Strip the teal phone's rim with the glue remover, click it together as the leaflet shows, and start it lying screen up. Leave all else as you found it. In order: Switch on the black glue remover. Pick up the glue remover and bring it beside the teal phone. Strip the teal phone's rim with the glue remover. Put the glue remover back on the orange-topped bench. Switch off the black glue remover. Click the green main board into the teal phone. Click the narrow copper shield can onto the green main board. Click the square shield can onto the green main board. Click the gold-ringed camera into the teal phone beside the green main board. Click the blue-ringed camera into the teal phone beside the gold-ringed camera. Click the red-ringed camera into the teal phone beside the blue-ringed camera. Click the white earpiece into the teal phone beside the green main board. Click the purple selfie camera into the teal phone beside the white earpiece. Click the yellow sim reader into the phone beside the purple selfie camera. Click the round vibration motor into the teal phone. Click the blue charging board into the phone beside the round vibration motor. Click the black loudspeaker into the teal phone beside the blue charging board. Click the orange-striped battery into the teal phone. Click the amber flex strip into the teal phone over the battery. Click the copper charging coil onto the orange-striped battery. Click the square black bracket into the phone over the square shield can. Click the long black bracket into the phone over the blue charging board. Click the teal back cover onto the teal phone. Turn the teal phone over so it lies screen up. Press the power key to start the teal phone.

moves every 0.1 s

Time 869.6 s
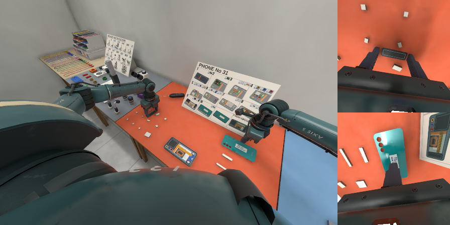C547 R588622324500600500558500582000e614554254 L470637383499600501568500573069e419564332 E528547

hold
L501502500501500500497
hold
L501502500500500499497
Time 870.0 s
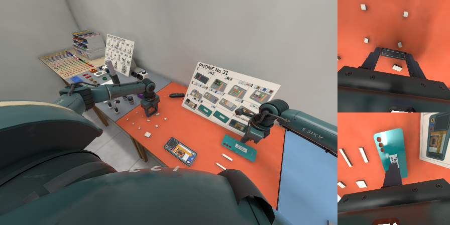C547 R588622324500600500558500582000e614554254 L470637383499600502568500573063e419564332 E528547

hold
L500502500500500500500
hold
L500502500
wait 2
L500500500
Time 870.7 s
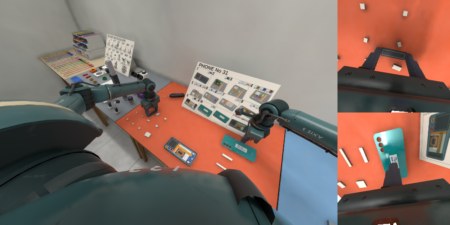C547 R588622324500600500558500582000e614554254 L470637383499600501568500573062e419564332 E528547

L501496499
L502488497
L505481493500500500497
L514479482
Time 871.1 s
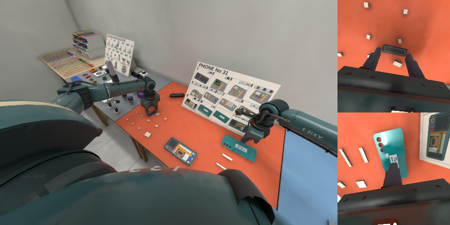C547 R588622323500600500558500582000e614554254 L471633382499600501568500573058e417562332 E528547

L523482471500499499497
L517490477
L506497490500500500497
hold
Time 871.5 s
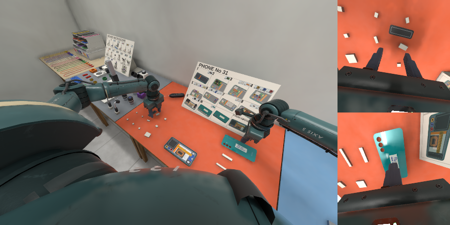C547 R588622324500600500558500582000e614554254 L477628374500600502568499574052e416561332 E528547

L500500501499500500497
hold
L500500500500500500497
hold
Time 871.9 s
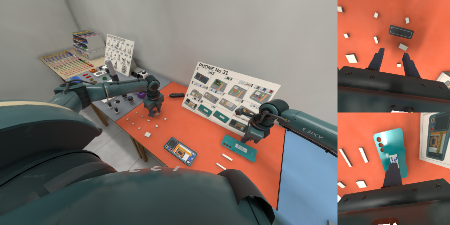C547 R588622324500600500558500582000e614554254 L477628374500600501568499574046e416561332 E528547

L500500500500500500497
hold
L500500500500500500497
hold
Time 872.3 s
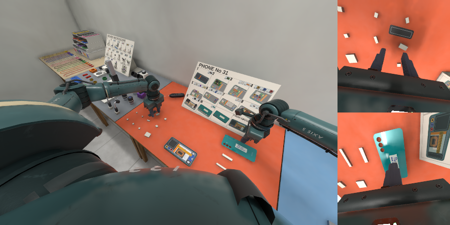C547 R588622323500600500558500582000e614554254 L477628374500600501568499574040e416561332 E528547

L500500500500500500497
L500500500
L500500500500500500497
hold
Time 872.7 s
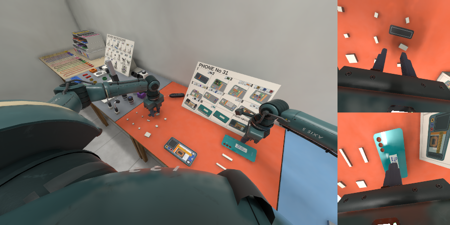C547 R588622323500600500558500582000e614554254 L477628374500600501568499574034e416561332 E528547

L500500500500500500497
hold
L500500500500500500497
hold
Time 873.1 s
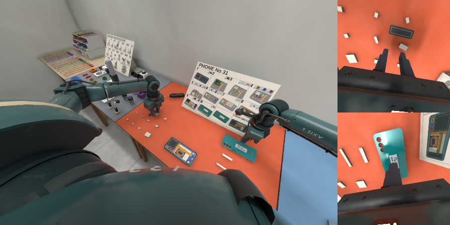C547 R588622323500600500558500582000e614554254 L477628374500600501568499574028e416561332 E528547

L500500500500500500497
hold
L500500500500500500497
hold
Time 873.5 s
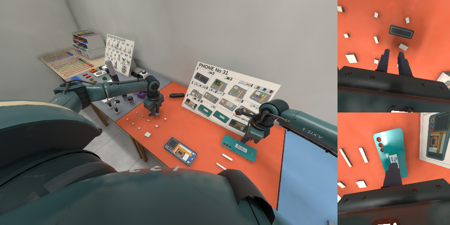C547 R588622323500600500558500582000e614554254 L477628374499600501568499574022e416561332 E528547

L500500500500500500497
hold
L500500500500500500497
hold
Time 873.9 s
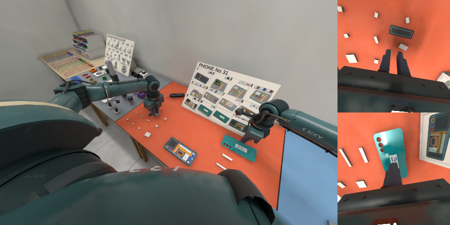C547 R588622323500600500558500582000e614554254 L477628374499600501568499574016e416561332 E528547

L500500500500500500497
hold
L500500500500500500497
hold
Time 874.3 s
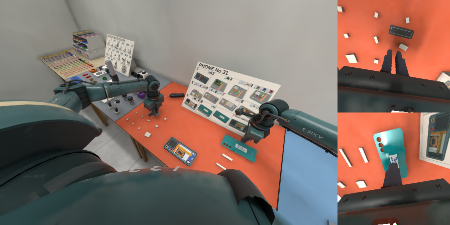C547 R588622323500600500558500582000e614554254 L477628374499600501568499574010e416561332 E528547

L500500500500500500497
hold
L500500500500500500525
L499501501
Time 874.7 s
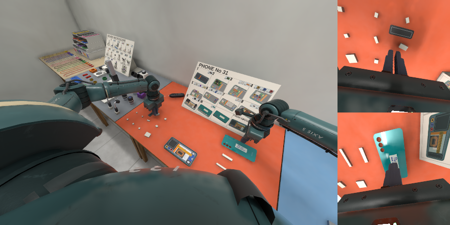C547 R588622323500600500558500582000e614554254 L477628374499600501568499574010e416561332 E528547

L498501501
L498501502500496500500
L497501502500491500500
L497502503500486500500
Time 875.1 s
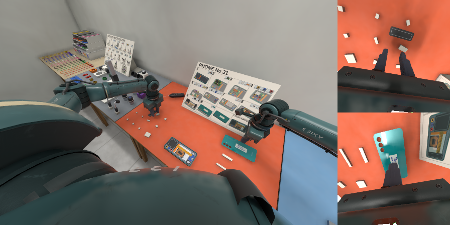C547 R588622324500600500558500582000e614554254 L476629374500600501563499577029e416561331 E528547

L496502503500483500500
L496502503500481500500
L496502504500481500500
L495502504500481500500
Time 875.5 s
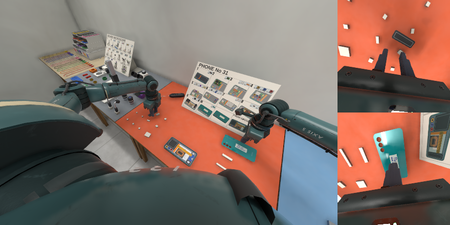C547 R588622323500600500558500582000e614554254 L475629376499600501541499591029e416562331 E528547

L495502504500481500500
L494503504500481500500
L495503505500481500500
L495503505500481500500
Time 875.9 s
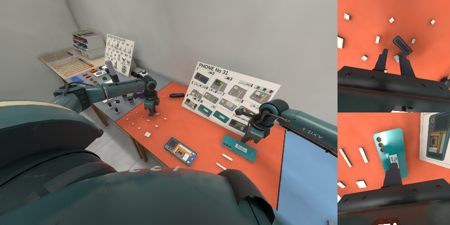C547 R588622324500600500558500582000e614554254 L472630377499600501515499599029e416563331 E528547

L495503505500481500500
L495503504500481500500
L496503504500480500500
L496503504500481500500
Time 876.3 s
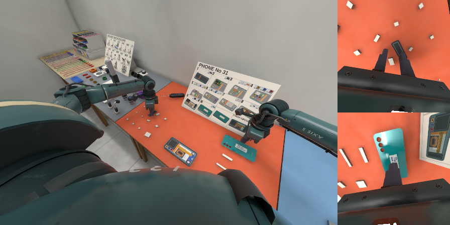C547 R588622323500600500558500582000e614554254 L470632379499600501487499599029e416564330 E528547

L496502503500481500500
L497502502500481499500
L497503502500481500500e500499500
L497504502500481500500
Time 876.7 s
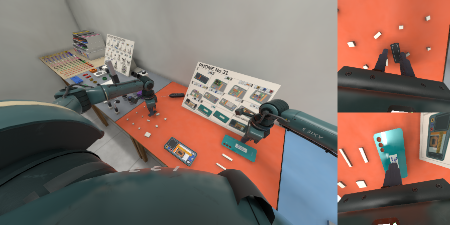C547 R588622324500600500558500582000e614554254 L469633380499600500460500592029e416565330 E528547

L498503502500481500500
L498503501500481500500
L499502501500481500500
L500502501500483500500
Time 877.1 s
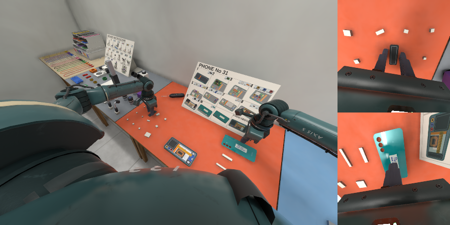C547 R588623323500600500558500582000e614554254 L468634381499600500436500577029e416565330 E528547

L500502501500487500500
L500502500500492500500
hold
L500500500
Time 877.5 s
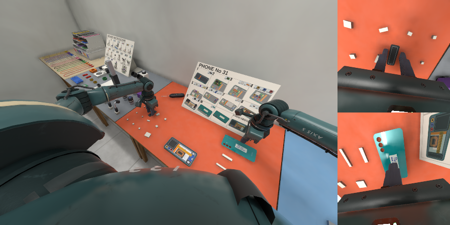C547 R588623323500600500558500582000e614554254 L468635381500600500427500568029e416566330 E528547

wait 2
L500501500
L500503500
L500505500
L500506500
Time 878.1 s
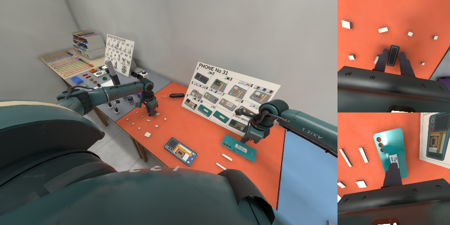C547 R588623324500600500558500582000e614554254 L468636381500600500427500568029e416566329 E528547

L500505500
L500503500
L500502500
L500502500
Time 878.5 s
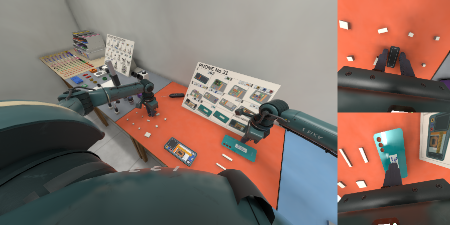C547 R588623323500600500558500582000e614554254 L468637381500600500427500568029e417567329 E528547

hold
hold
L500502500500500500497
hold
L500502500500500501497
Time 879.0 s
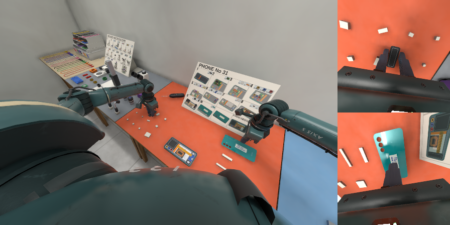C547 R588623324500600500558500582000e614554254 L468637381500600500427500568024e417567330 E528547

hold
L499502500500500500497
hold
hold
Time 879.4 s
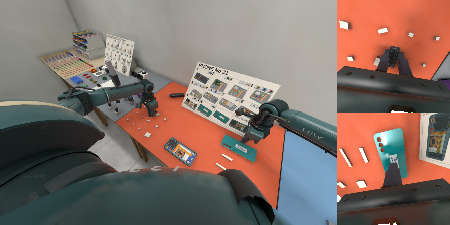C547 R588623324500600500558500582000e614554254 L468637381500600500427500568022e417567329 E528547

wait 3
L499500500
L500496500
L501489498
L504482495
L511480485
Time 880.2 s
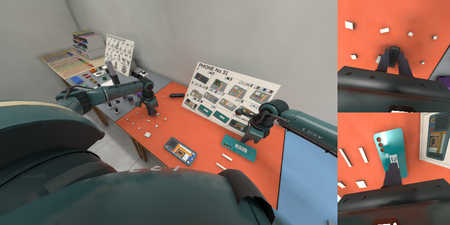C547 R588623323500600500558500582000e614554254 L469633380500600500427499568022e416566329 E528547

L519482474
L525487465499499500500e497497500
L529493460499498500500
L531497458
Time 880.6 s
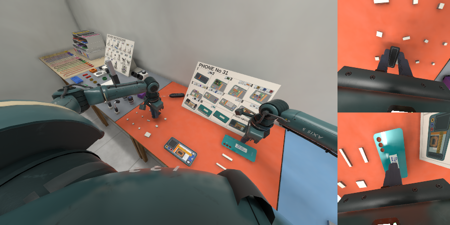C547 R588622324500600500558500582000e614554254 L478628367499600500426499567022e415565329 E528547

L531499457500499499500
L530500457500499499500
L531500457
L531500458499498500500
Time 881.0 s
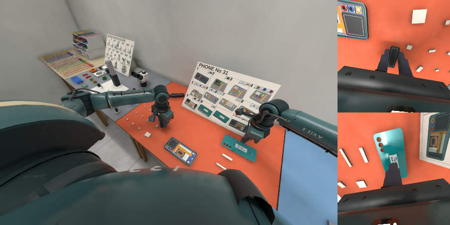C547 R588622324500600500558500582000e614554254 L491627349500600501425500566022e419569330 E528547

L531500458
L531500457
L531500458500499500500e527513502
L531499458e530514501
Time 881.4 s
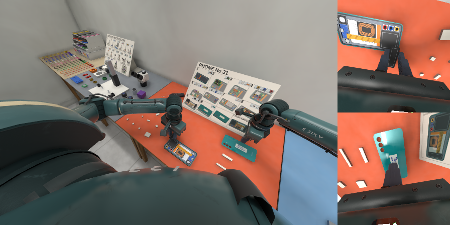C547 R588622323500600500558500582000e614554254 L504627332500600500424500565022e430575330 E528547

L530499458500499499500e532514499
L530501458499499499500
L529502460499498499500
L525505465
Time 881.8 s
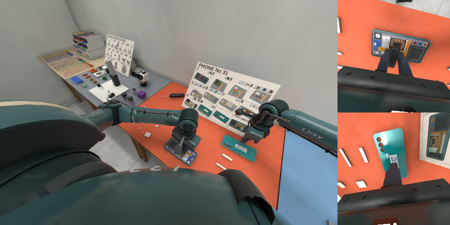C547 R588623324500600500558500582000e614554254 L517628315501600500422501563022e444582329 E528547

L520509471500499500500
L513512482500499500500
L507513490
L503509496
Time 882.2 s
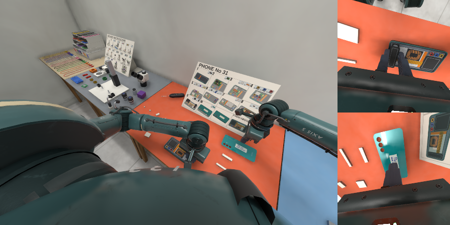C547 R588623324500600500558500582000e614554254 L523632306501600500421501562022e451586326 E528547

hold
hold
hold
L499501502500499500500
L498502503500498501500
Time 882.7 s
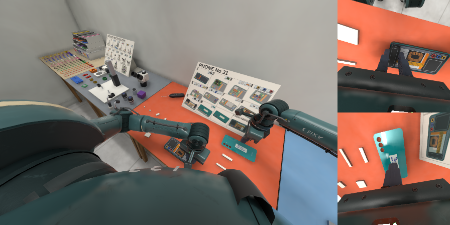C547 R588623323500600500558500582000e614554254 L523633306501600500421501562022e451587326 E528547

L498504503
L499505502500498501500
L499505501
L500503500
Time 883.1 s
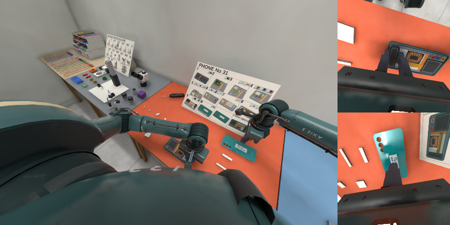C547 R588623323500600500558500582000e614554254 L523635307500600500420500559022e451587325 E528547

hold
hold
hold
L500500500500500500505
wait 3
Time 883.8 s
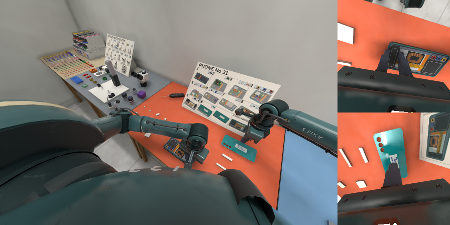C547 R588623323500600500558500582000e614554254 L523636307499600500420500559022e451587325 E528547

hold
hold
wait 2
L500499500
L500496500
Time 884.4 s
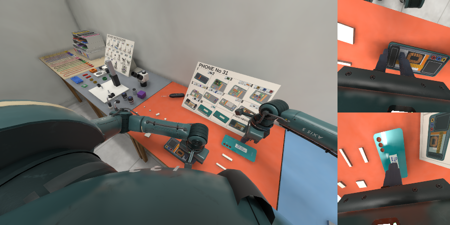C547 R588623323500600500558500582000e614554254 L523635307499600500420500559027e451587325 E528547

L500495500
hold
hold
hold
L500500500500500500473
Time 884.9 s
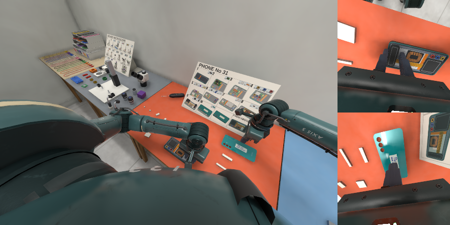C547 R588623323500600500558500582000e614554254 L523634307500600500420500559027e451587326 E528547

hold
hold
hold
hold
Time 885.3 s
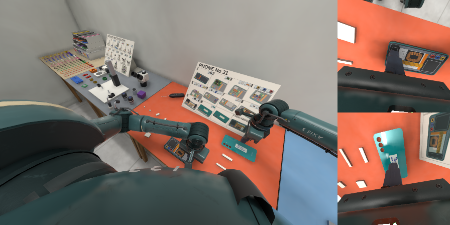C547 R588623323500600500558500582000e614554254 L523634307500600500420500559000e451587326 E528547

hold
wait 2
L501500501
L503501504
L505502506500501501500
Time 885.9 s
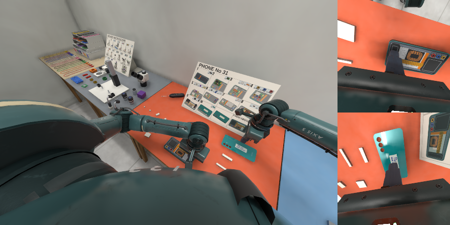C547 R588623324500600500558500582000e614554254 L523634308499600500420500559000e451587326 E528547

L504503505
L503505503
L501506501
L500506500
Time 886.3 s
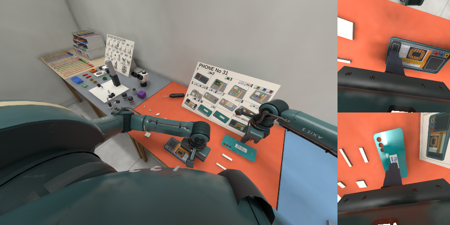C547 R588622324500600500558500582000e614554254 L524636309499600500420499560000e453587326 E528547

L499508500
L499508500
hold
hold
R502507499500500500540 L499500500
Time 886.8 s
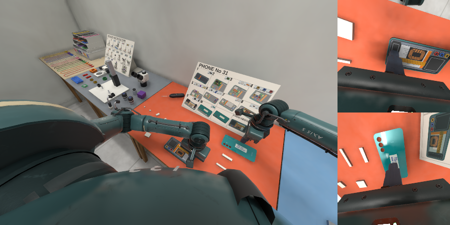C547 R589623324500600500558500582000e614554254 L524636309499600500420499560000e452587326 E528547

R504513496500500500540 L499492500
R507519494500501500540 L499486501
R507520493500502500540 L497483504
R506519494500502500540 L491484511501504500500
